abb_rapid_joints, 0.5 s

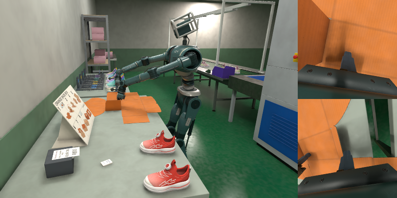R joints 75 27 -98 41 -69 57 7, 639 -233 65, 18 32 -93, 1 -94 -33, 0. L joints 69 -4 -100 33 -113 56 47, 636 46 16, 34 7 -94, 0 -100 -8, 0. Torso joints 480. Base. Camera 616 1682 587, -15 -94 -30, -99 16 1
T_ROB_R: MoveAbsJ [74.8,27.0,-97.7,41.0,-69.1,56.5,7.2], vmax, fine, tool0;
T_ROB_R: g_MoveTo 0.0;
T_ROB_L: MoveAbsJ [69.4,-3.5,-100.0,32.8,-113.2,56.5,47.3], vmax, fine, tool0;
T_ROB_L: g_MoveTo 0.0;
Set_torso [480.3];
Set_base [0.0,0.0,0.0];

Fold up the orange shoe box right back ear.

T_ROB_R: MoveAbsJ [76.5,20.6,-100.1,44.3,-73.0,54.4,18.1], vmax, fine, tool0;
T_ROB_R: g_MoveTo 0.9;
T_ROB_L: MoveAbsJ [68.8,-4.1,-100.0,31.1,-113.0,55.9,46.4], vmax, fine, tool0;
T_ROB_L: g_MoveTo 0.3;
